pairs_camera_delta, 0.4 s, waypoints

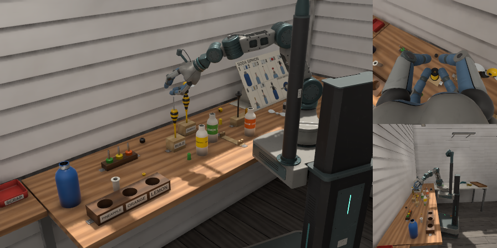R -65 -164 1716, -71 50 50, 67 26 69, 32, tips 0 -25 158, 25 0 158, 0 26 157, -26 0 158. Base. Camera 859, -3 -91 -41

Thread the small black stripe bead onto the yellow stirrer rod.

position x=+0 y=+6 z=+3 grip=-15 thumb thumb_x=+0 thumb_y=+0 thumb_z=+0 index index_x=+0 index_y=+0 index_z=+0 middle middle_x=+0 middle_y=-4 middle_z=-1 ring ring_x=+6 ring_y=+0 ring_z=-1 | base forward=+0 left=+0 turn_left=+0.0
